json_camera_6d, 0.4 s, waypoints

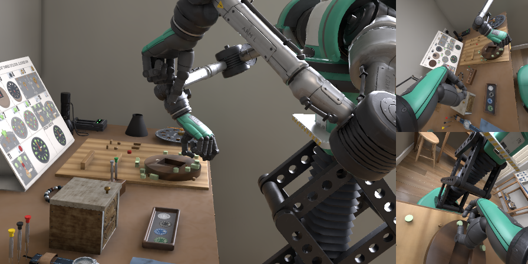R -1 82 1199, -10 96 25, 93 18 -32, 12, tips 17 28 106, 17 66 108, 7 44 74, -10 40 66, -22 39 60. L -50 -64 787, -9 96 26, 59 26 -77, 0, tips 14 -41 123, 18 -52 126, 6 -44 68, -10 -42 60, -21 -40 54. Base. Camera 1206, 10 -96 -26
{"right": {"position": [-0.001, 0.082, 1.199], "rotation": [0.356, -0.201, 0.913, 0.929, 0.183, -0.322], "gripper": 0.012, "thumb": [0.017, 0.028, 0.106], "index": [0.017, 0.066, 0.108], "middle": [0.007, 0.044, 0.074], "ring": [-0.010, 0.040, 0.066], "little": [-0.022, 0.039, 0.060]}, "left": {"position": [-0.050, -0.064, 0.787], "rotation": [0.804, -0.080, 0.589, 0.588, 0.261, -0.766], "gripper": 0.000, "thumb": [0.014, -0.041, 0.123], "index": [0.018, -0.052, 0.126], "middle": [0.006, -0.044, 0.068], "ring": [-0.010, -0.042, 0.060], "little": [-0.021, -0.040, 0.054]}, "base": [0.000, 0.000, 0.000]}

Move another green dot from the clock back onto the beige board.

{"right": {"position": [-0.001, 0.086, 1.200], "rotation": [0.355, -0.199, 0.913, 0.929, 0.183, -0.321], "gripper": 0.008, "thumb": [0.017, 0.033, 0.106], "index": [0.017, 0.061, 0.108], "middle": [0.007, 0.044, 0.074], "ring": [-0.010, 0.040, 0.066], "little": [-0.021, 0.039, 0.059]}, "left": {"position": [-0.051, -0.064, 0.787], "rotation": [0.804, -0.083, 0.589, 0.587, 0.262, -0.766], "gripper": 0.000, "thumb": [0.014, -0.043, 0.122], "index": [0.019, -0.049, 0.125], "middle": [0.006, -0.044, 0.068], "ring": [-0.010, -0.042, 0.060], "little": [-0.021, -0.040, 0.054]}, "base": [0.000, 0.000, -0.001]}
